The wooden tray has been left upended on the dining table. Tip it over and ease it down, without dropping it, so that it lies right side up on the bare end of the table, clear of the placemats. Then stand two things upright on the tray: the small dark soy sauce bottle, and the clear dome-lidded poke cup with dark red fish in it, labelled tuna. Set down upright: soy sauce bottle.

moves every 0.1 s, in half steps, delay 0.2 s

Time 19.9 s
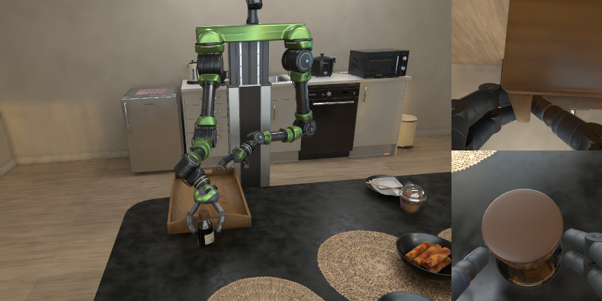C521 R477666480500574433400500500064t500459646i512540647m488540647e470625604 L485669612417555494505496400005t500509644i512486646m488488646e603640680

Rt500505499i500496499m500496499
Rt500511497i500492498m500492498
Rt500514496i500489498m500489498
Ri500490498
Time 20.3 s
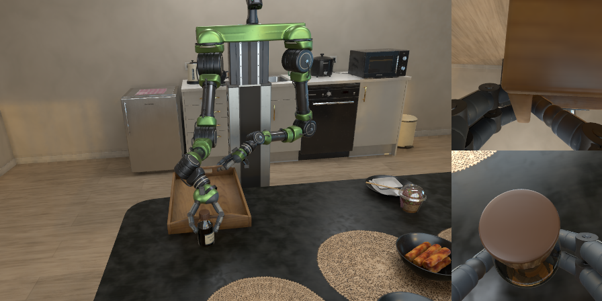C521 R477666480500574433400500500052t500466646i512534647m488535647e470625604 L485669612417555494505496400005t500510644i512486645m488488646e603640680

Rt500515497i500487498m500486498
Rt500515497
hold
hold
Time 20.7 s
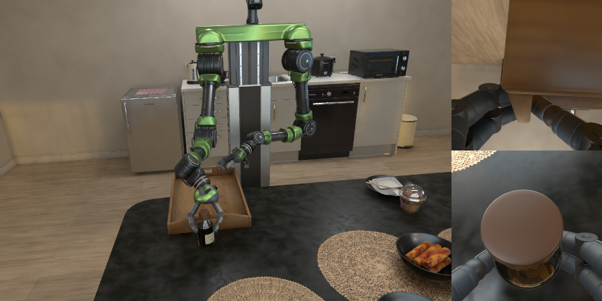C521 R477666480500574433400500500049t500467645i512533646m488534647e470625604 L485669612417555494505496400005t500510644i512486645m488488646e603640680

hold
hold
hold
hold
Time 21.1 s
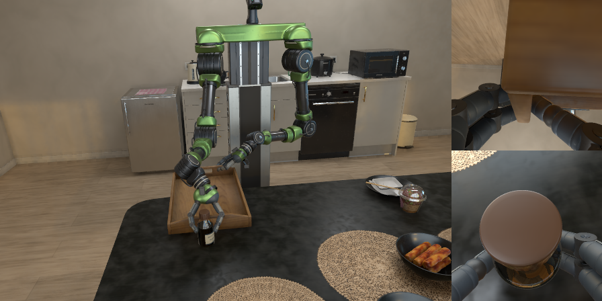C521 R477666480500574433400500500049t500467645i512533647m488533647e470625604 L485669612417555494505496400005t500510644i512486645m488488646e603640680

R498490501
R497484502
R497478502
R497476502
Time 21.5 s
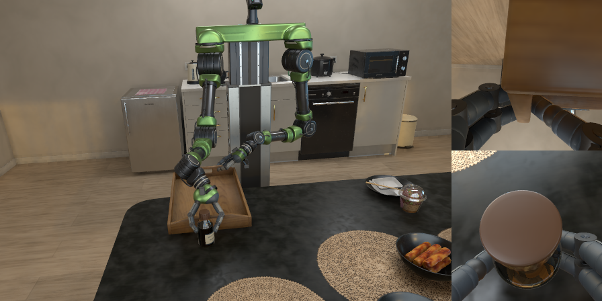C521 R477666480500574433400500500049t500467645i512533647m488533647e470625604 L485669612417555494505496400005t500510644i512486645m488488646e603640680

R497474502
R497474502
R497470502
R497468502 L503506500
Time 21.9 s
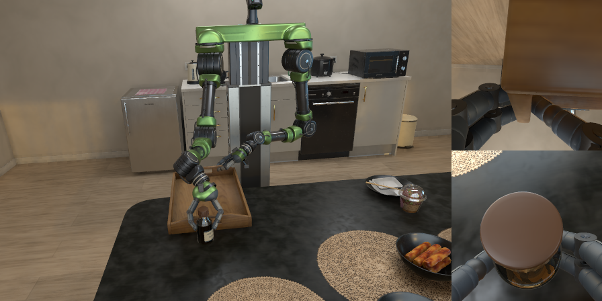C521 R476663480500574433400500500049t500467645i512533647m488533647e470625604 L485669612417555494505496400005t500510644i512486645m488488646e603640680

R496462501 L502504486
R494460502 L499502468500496497500
R493460500 L496502445
R493462500 L493502428498494497500t500486493m500525487
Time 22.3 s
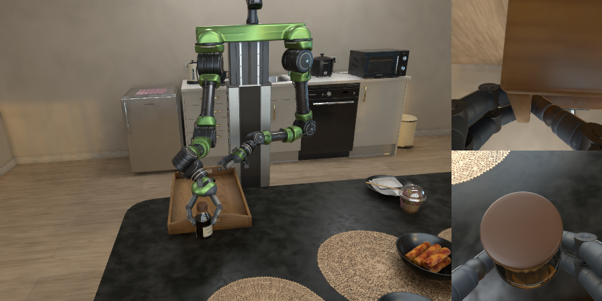C521 R475658480500574433400500500049t500467645i512533647m488533647e470624603 L485669612417555494505496400005t500509644i512486645m488488646e603640680

R490464500500502500500 L492502418498494497500
R487466500 L491500416495492496500
R481468502500504500500 L491500416495490496500
R477470503500504500500 L493500415495490496500
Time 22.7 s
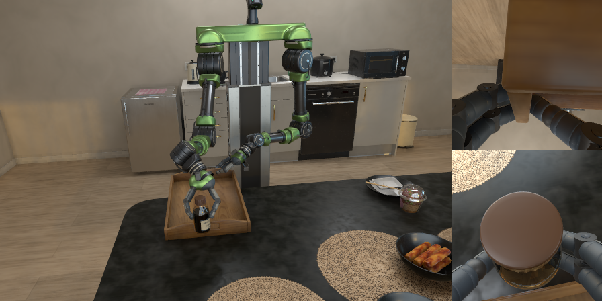C521 R474652480499574433400500501049t500467645i512533647m488533647e469624602 L484669602417555491507495400005t500508644i512485645m488487646e596641677

R474472502500506500500 L492502413496490498500
R473470501500506500500 L492502413496490498500
R473476501500506500500 L490502414495490496500
R473480501500506500500 L490500414495490496500
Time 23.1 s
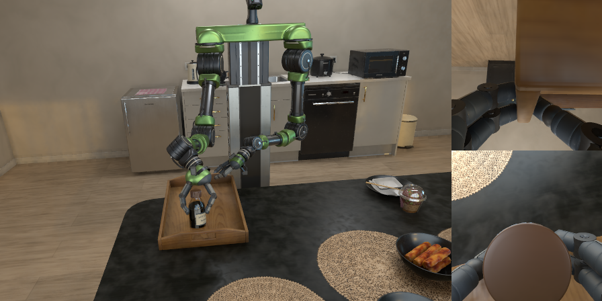C521 R470647480498574433400500503048t500467645i512532647m488533647e468623602 L482669588418556486512492401005t500509644i512485645m488487646e589642672

R471494502500506500500 L491500416495490496500
R471508502500506500500 L491502416495490496500
R470518500500506500500 L491504419
R471520502500506500500 L491508422498492497500i500509498m500523489
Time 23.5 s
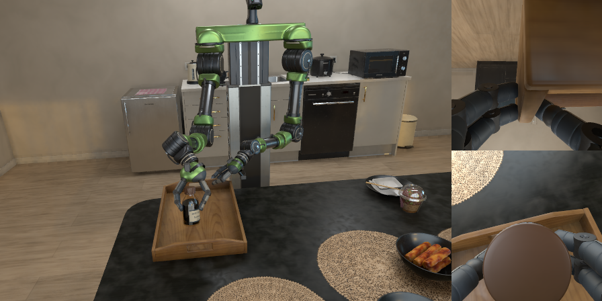C521 R465644480496574433400500506048t500467645i512532647m488533647e466622601 L480669573420556481516489402005t500509644i512485645m488488645e581642664

R471520502500506500500 L495508434
R471524502500506500500 L497508447499494498500
R472548499 L499508466
R474570499498504501500
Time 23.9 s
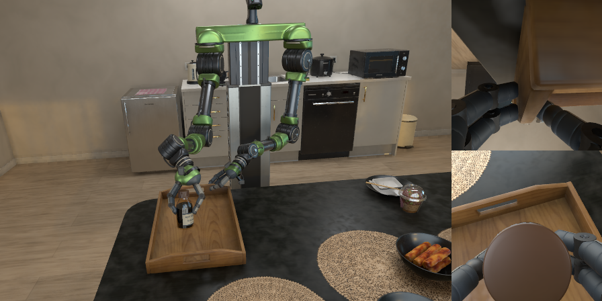C521 R460647480493574434401500510048t500467645i512532647m488533647e465622602 L478669561421557477519487403006t500509644i512486645m488488645e575640656

R481576502
R487560503
R494538502
R498524501
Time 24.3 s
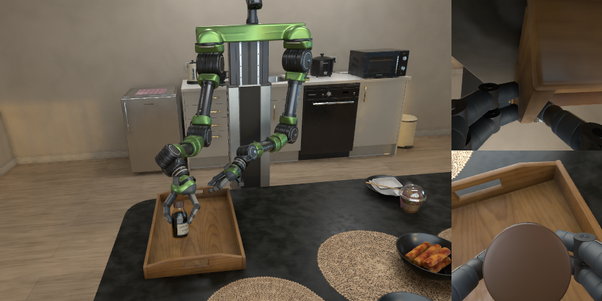C521 R455658480492574433401500512048t500467645i512532647m488533647e463623603 L477669557421556476520487403006t500510645i512486645m488488645e573640654

Lt500483492m500522490
R501508504 L504508502
hold
hold
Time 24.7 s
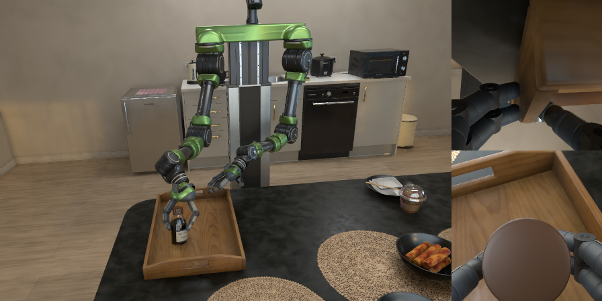C521 R454663479491574433401500513048t500467645i512532647m488533647e463623603 L477669556421556476520486403006t500511645i512487645m488489645e573639653

R502504499512500499500
R501502494520500497500
R500500487528500497500
R499500486528500497500
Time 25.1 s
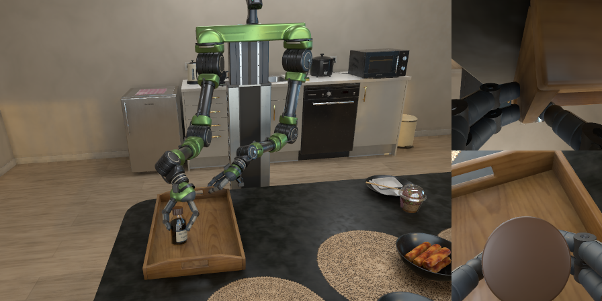C521 R454663479491574433401500513048t500467645i512532647m488533647e463623602 L477669556421556475520486403006t500511645i512487645m488489645e573639653

R499500486528500497500
R500500487525500496500
Lt500481491i500506498
R502498499507500500500
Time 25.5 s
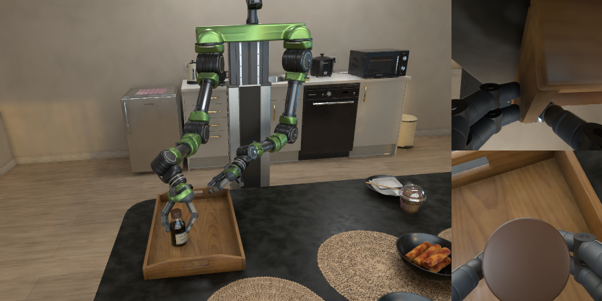C521 R454663477493584446401500513048t500467645i512532647m488533647e461615593 L477669556421556475520486403006t500511645i512487645m488489645e573639653

R501498502503500500500
hold
hold
hold
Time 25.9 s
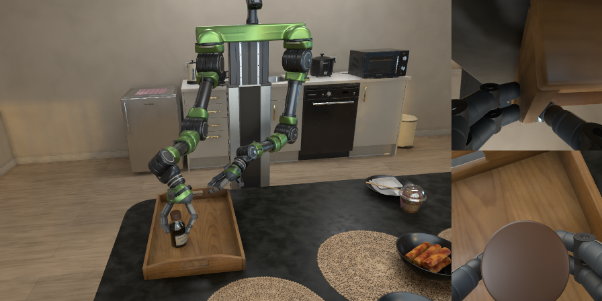C521 R454664476494588452401500513048t500467645i512532647m488533647e460610589 L477669556421556475520486403006t500511645i512487645m488489645e573639653

Rt500511498i500491498m500490498 Lt500486493i500505498m500516493
Rt500504499i500497499m500496499 L505502504t500495498i500502499m500506498
R501496502t500499500i500501500m500501500 L514486505t500501500i500499500m500499500
R502494503t500498500i500502500m500502500 L525464506t500502500i500498500m500498500
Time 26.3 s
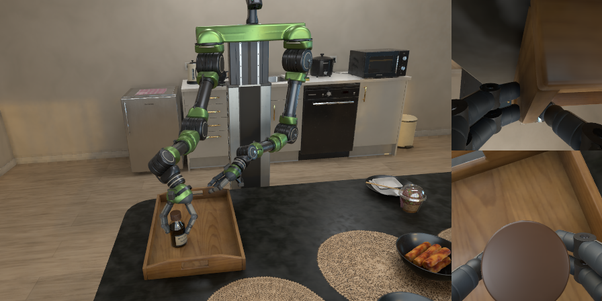C521 R454664476494588453401499513048t500467645i512532647m488533647e460610589 L477669556421556475520486403006t500511645i512487645m488489645e573639653

R503488518t500497500i500504500m500504500 L543438507506494505500t500502500i500496500m500497500
R505480534t500497500i500505500m500505500 L560424507513488513500t500503500i500495500m500496500
R508468554t500488500i500512500m500511500 L580436502525478526500t500514500i500487501m500487501
R509454568497502500500t500484500i500516500m500514500 L594456498534470537500t500521500i500480501m500479501
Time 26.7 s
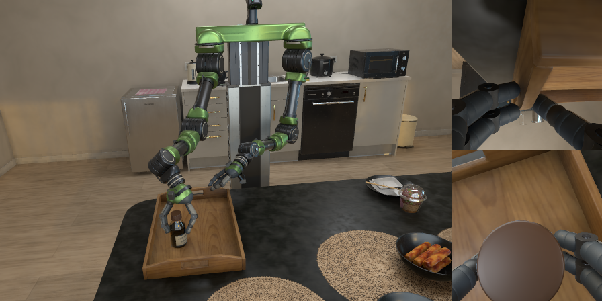C521 R454663476494588453401500513053t500464645i512534647m488535647e460610589 L481665556421557475521488403010t500513645i512485645m488487645e575640655

R508432580496506501500t500488500i500512500 L604470494540462545500t500527500i500474501m500473501
R500416586496510501500 L605476493541458547500t500528500i500472501m500471501
R473414586492514503500 L605478493541458547500t500528500i500471500m500471500
R440426586492518503500 L605478493539458548500t500524499i500476499m500475499
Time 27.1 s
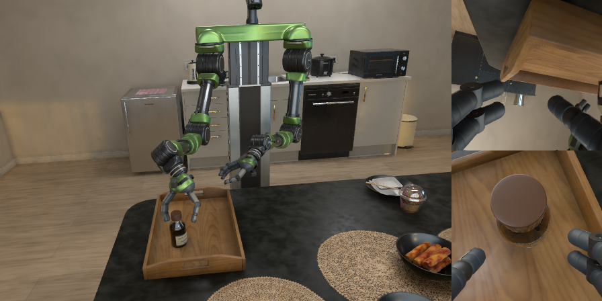C521 R455656487493587452401500514081t500450645i512548647m488548647e462620599 L495655556416546471537510408049t500533646i512466647m488468647e581641661

R408446580490520503500 L607478491538456549500t500516499i500486499m500485499
R390460574490522503500 L604478491538456549500
R382470570490522503500 L604480491538456549500
R381472568491522504500 L602480492535456549500
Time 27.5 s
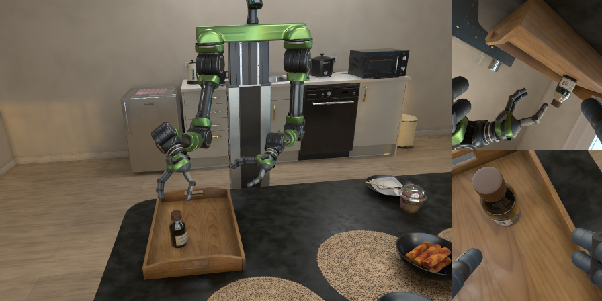C521 R447643501487585448403499523084t500449645i512550647m488550647e462628610 L513651554414529458551543425109t500563646i512436647m488437647e586642669

R381472568489522506500 L598480493535456549500
R385472567489522506500 L594480494533456550500
R393474561490520503500 L591482494534456552500
R406478554492516503500 L591484494533456553500
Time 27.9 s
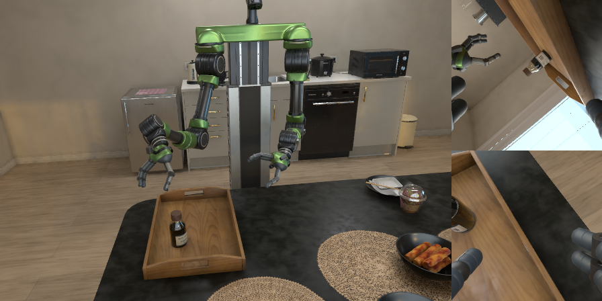C521 R426638512479581445407499535084t500449645i512550647m488550647e457631618 L531648552421516441550572452114t500566645i512435647m488436647e588642676

R426482544494514502500 L594486494533456553500
R445486534495510504500 L595484493530456553500
R470490520 L598486493530454553500
R487494510 L600486492530454553500
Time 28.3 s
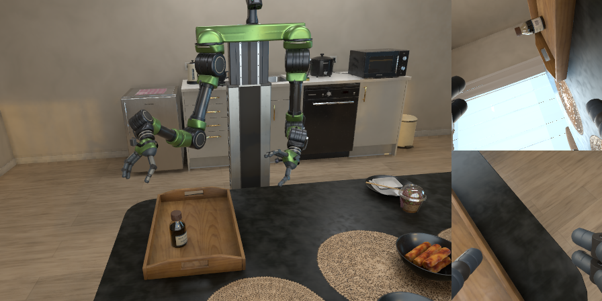C521 R409634522471578444411500545084t500449645i512550647m488550647e453632623 L547645550435507424533592480114t500566645i512435647m488436647e588641680

L604486491529454551500
L607488491527454552500
L608488490526452553500
L611488491526452553500
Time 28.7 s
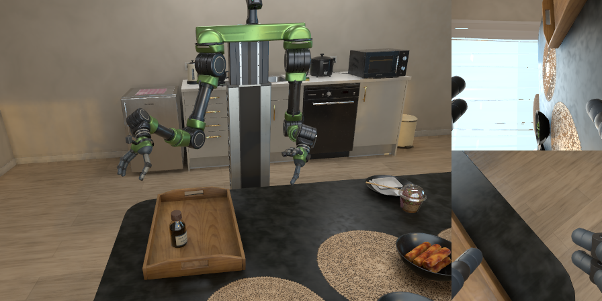C521 R404634524469577444412500547084t500449645i512550647m488550647e452632624 L565642548456505410505600503114t500566645i512435647m488436647e587641682

L616490490524452552500
L621492488523452553500
L626492487523452553500
L627492486521452554500
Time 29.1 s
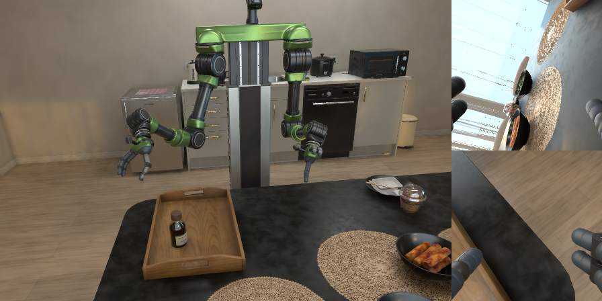C521 R404634524469577444412499547084t500449645i512550647m488550647e452632624 L584640546481509402471595515114t500566645i512435647m488436647e585641680

L633494486522452556500
L637494486522452556500
L643494484522454556500
L648496483524454555500
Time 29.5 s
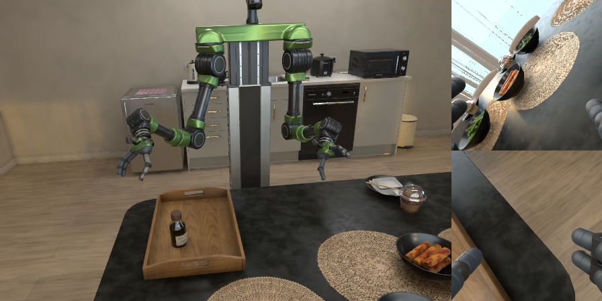C521 R404634524469577444412499547084t500449645i512550647m488550647e452632624 L606640543504521402438578514114t500566645i512435647m488436647e586642672

L651498483524456555500
L652498482525458556500
L651498483526462558500
L646498484529464558500
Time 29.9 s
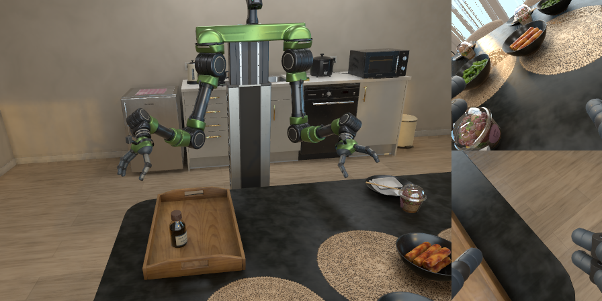C521 R405634524469577444412499547084t500449645i512550647m488550647e452632624 L632640540520538410414551502114t500566645i512435647m488436647e594641659

L633500486531470557500
R500498503 L617500486532474551500
L591498491527480542500
L565496493521486531500
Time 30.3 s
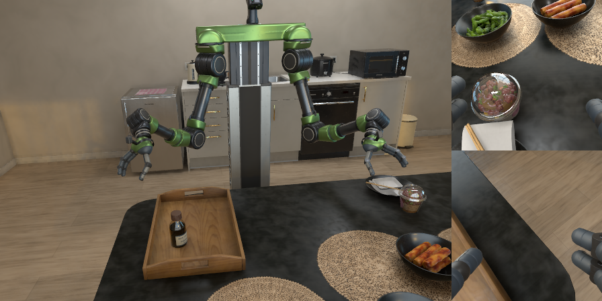C521 R405633524469577444412499547084t500449645i512550647m488550647e452632624 L657640537521560423403520489114t500566645i512435647m488436647e610635643

L536496498512492519500
L516496501
hold
hold
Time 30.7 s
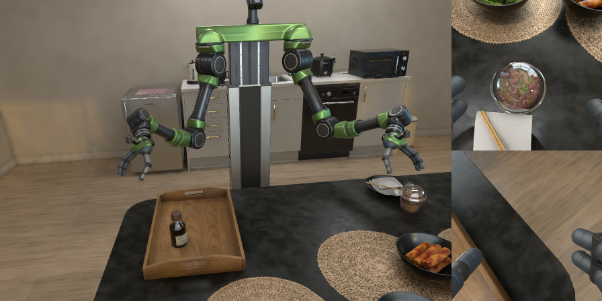C521 R405633524469577444412499547084t500449645i512550647m488550647e452632624 L670641536513574434402501481114t500566645i512435647m488436647e622627634

hold
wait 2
L498500501
L497502500
hold
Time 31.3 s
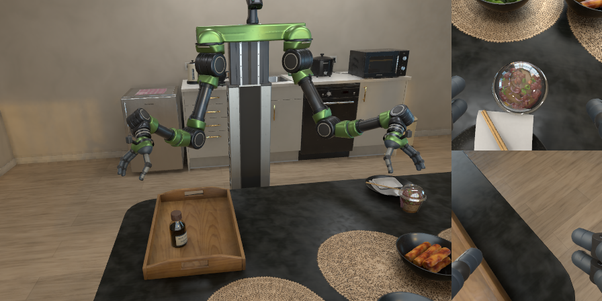C521 R405633524469577444412499547084t500449645i512550647m488550647e452632624 L670640536513574434402500480114t500566645i512435647m488436647e623627634

hold
hold
L504516495
L507534490
L511558482
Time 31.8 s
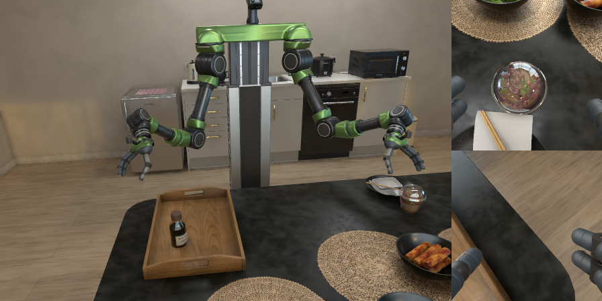C521 R405633524469577444412499547084t500449645i512550647m488550647e452632624 L670641536513574434402500480114t500566645i512435647m488436647e623627634

L513572475
L515584471
L514586469
L512580473
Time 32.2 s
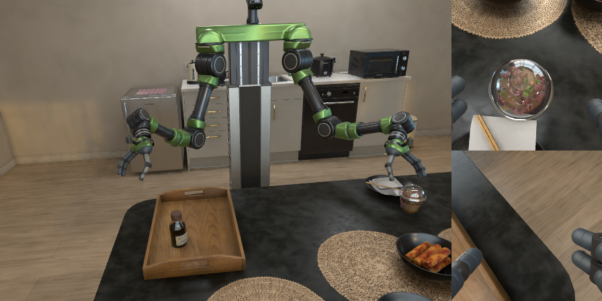C521 R405633524469577444412499547084t500449645i512550647m488550647e452632624 L672649533513574434402500480114t500566645i512435647m488436647e623627633

L509568476
L507552482
L505536486
L502518493
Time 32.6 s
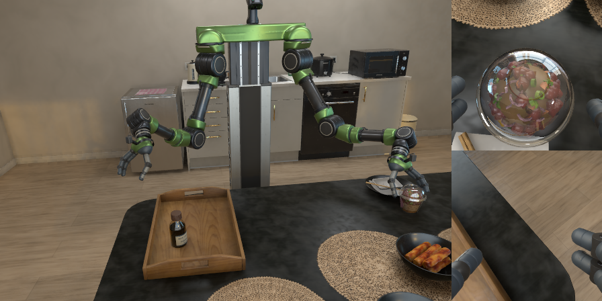C521 R405633524469577444412499547084t500449645i512550647m488550647e452632624 L674664527513574434402500481114t500566645i512435647m488436647e625625630

hold
hold
hold
hold
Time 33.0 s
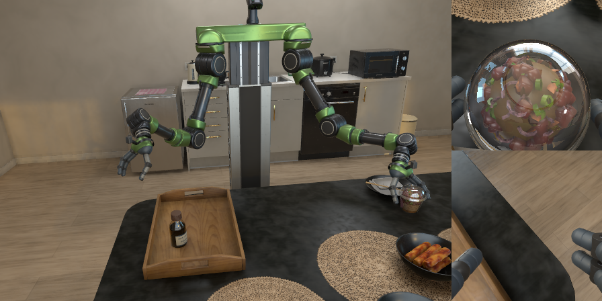C521 R405633524469577444412499547084t500449645i512550647m488550647e452632624 L675668525513574434402500480114t500566645i512435647m488436647e626623629

Lt500495500i500504500m500504500
Lt500487500i500512500m500512500
Lm500512500
Lt500488500i500511500m500512500
Lt500488500i500511500m500512500
Lt500488500i500512500m500512500
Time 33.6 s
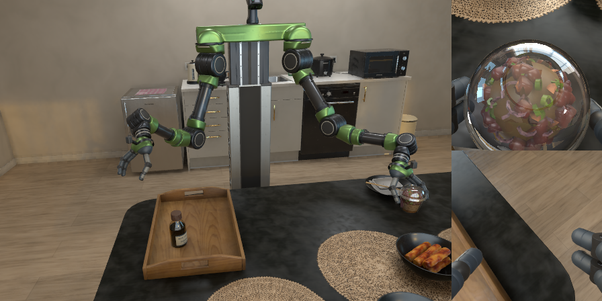C521 R405633524469577444412499547084t500449645i512550647m488550647e452632624 L675668525513574434402500480094t500556645i512444647m488445647e626623629

Lt500488500i500512500m500512500
Lt500501500i500499500m500505500
Lt500498500i500501500m500501500
Lt500494500i500504500m500503500
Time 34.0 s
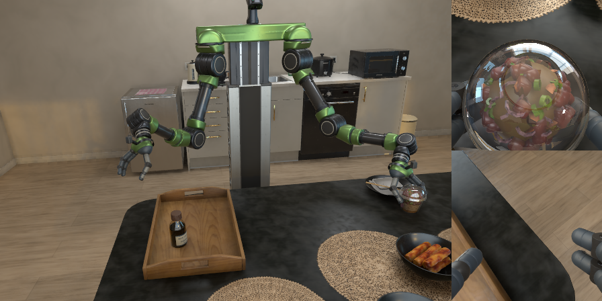C521 R405633524469577444412499547084t500449645i512550647m488550647e452632624 L675668525513574434402500480072t500545645i512454647m488457647e626623629

Lt500488499i500509500m500506500
Lt500487499i500510500m500508500
Li500510499m500509499
Li500511499m500510499
Lt500489499
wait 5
L500496503
hold
hold
L496474501
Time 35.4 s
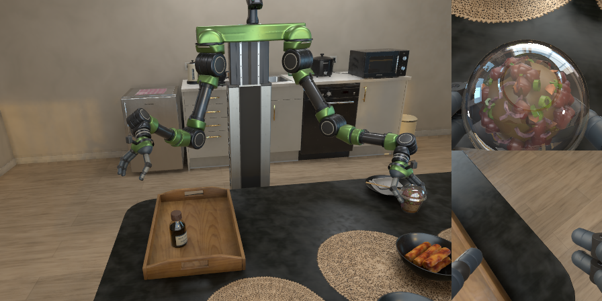C521 R405633524469577444412499547084t500449645i512550647m488550647e452632624 L675668525513574434402500480068t500542645i512456647m488459647e626623629

L490448497
L478416494500502500500
L462398494500506500500
L432404494500510500500
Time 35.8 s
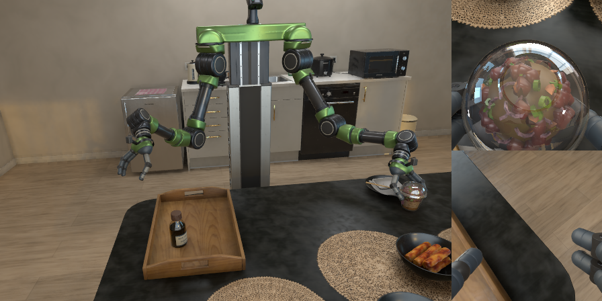C521 R405633524469577444412499547084t500449645i512550647m488550647e452632624 L674663525513574434402500480068t500542645i512456647m488459647e625623629

L402426494500512500500
L377460493500514500500
L365480495500514500500
L361494496498516501500
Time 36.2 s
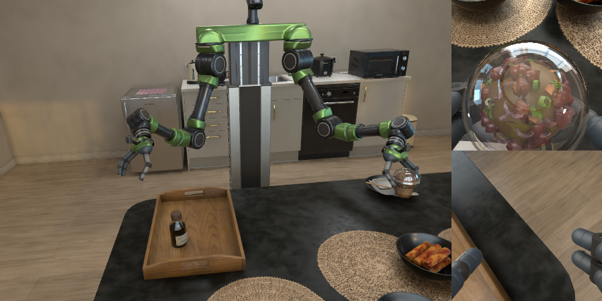C521 R405633524469577444412499547084t500449645i512550647m488550647e452632625 L662649524510574434401500485068t500542645i512456647m488459647e622625629

L361498496498516501500
L361498496498516501500
L361498496500516500500
L361498496500516500500
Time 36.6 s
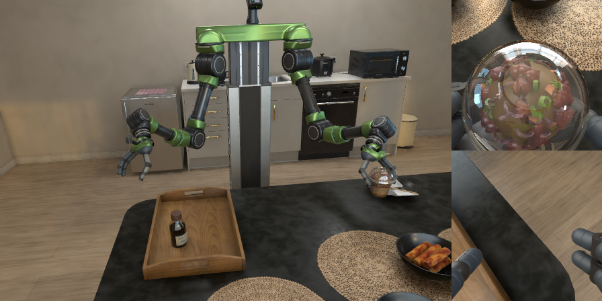C521 R404633524469577444412499547084t500449645i512550647m488550647e452632624 L638648522504574433400500494068t500542645i512456647m488459647e611630631

L361498496500516500500
L360498498500516503500
L362498497498516501500
L362498497500516503500
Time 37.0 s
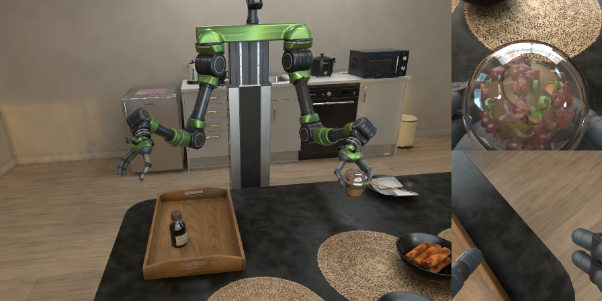C521 R404633524469577444412499547084t500449645i512550647m488550647e452632624 L613648521498574433400501503068t500542645i512456647m488459647e603633634

L361498496500516500500
L361498496500514500500
L362498497500514500500
L362498497498516501500
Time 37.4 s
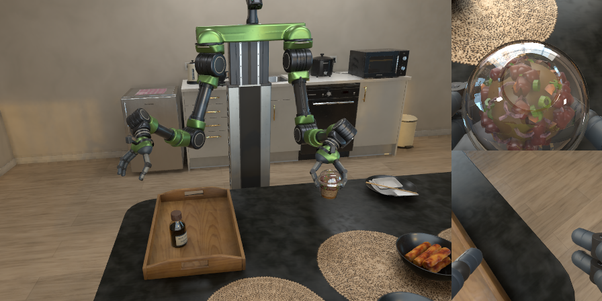C521 R404633524469577444412499547084t500449645i512550647m488550647e452632624 L589648520492575434401500512068t500542645i512456647m488459647e595635635

L362498497498516501500
L362498497498516501500
L362496497501516502500
L362496497501516502500
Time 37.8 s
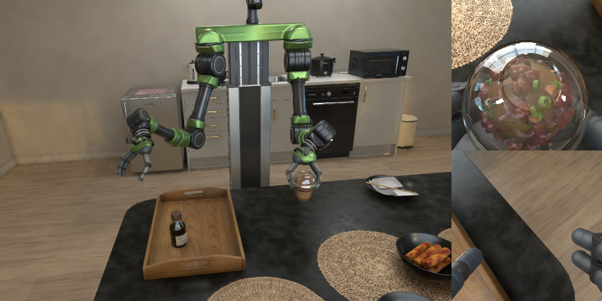C521 R404634524469577444412499547084t500449645i512550647m488550647e452632624 L565648519486574435402501521068t500542645i512456647m488459647e589635634

L362496494501516502500
L362498497498516501500
L364496496498516501500
L363498499498514501500
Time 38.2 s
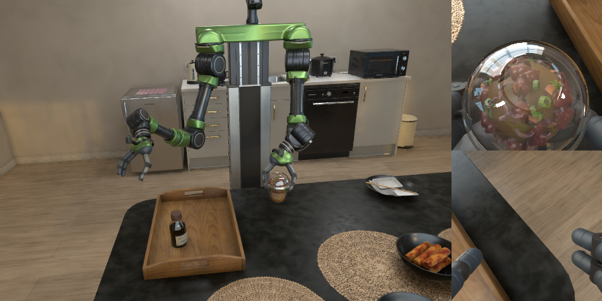C521 R404634524469577444412499547084t500449645i512550647m488550647e452632624 L541648518480575437405500530068t500542645i512456647m488459647e582633630

L362496497498514501500
L362498497500516500500
L364496496500516500500
L364496496500516500500
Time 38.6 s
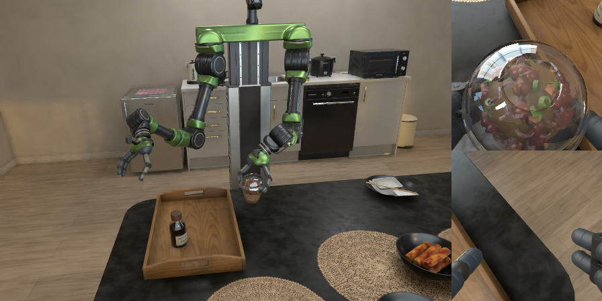C521 R404634524469577444412499547084t500449645i512550647m488550647e452632625 L516648517475574438407500538068t500542645i512456647m488459647e574630625

L362498497498516501500
L365508498498516501500
L372524497500514503500
L396552499501512502500
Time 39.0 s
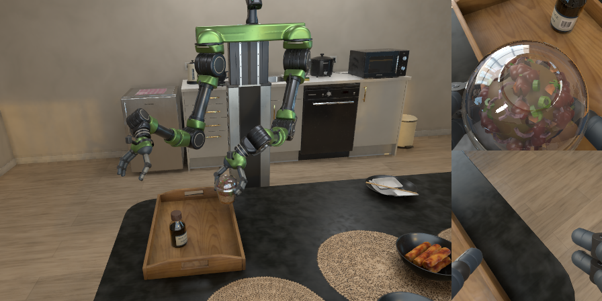C521 R404634524469577444412499547084t500449645i512550647m488550647e452632625 L492648516469574441411501547068t500542645i512456647m488459647e563623619

L424576500
L458578502500506500500
L480566503
L494544502
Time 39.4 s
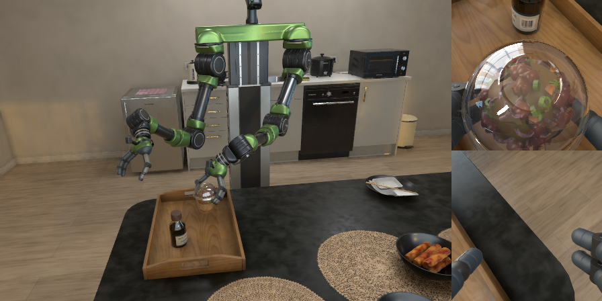C521 R404634524469577444412499547084t500449645i512550647m488550647e452632625 L474658515465575443415500552068t500542645i512456647m488459647e554615613

L500530503
L501514502
hold
hold
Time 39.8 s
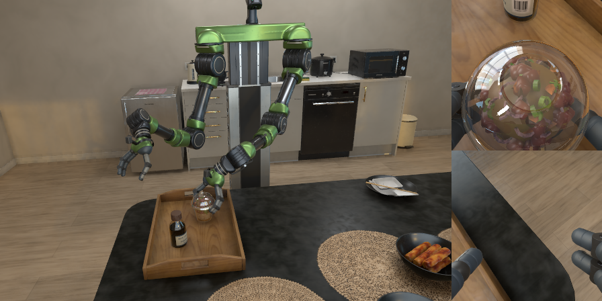C521 R404634524469577444412499547084t500449645i512550647m488550647e452632625 L472666515465575444415500553068t500542645i512456647m488459647e552612611

hold
Lt500494500i500505500m500504500
L502498503t500500501i500500501m500500501
L502496503t500502500i500498500m500498500
Lt500502500i500497500m500497500
L501494502t500503500i500497500m500496500
L502492503t500508500i500493500m500492500
L508488514t500516500i500485500m500484500
L518484527t500519500i500482500m500481500
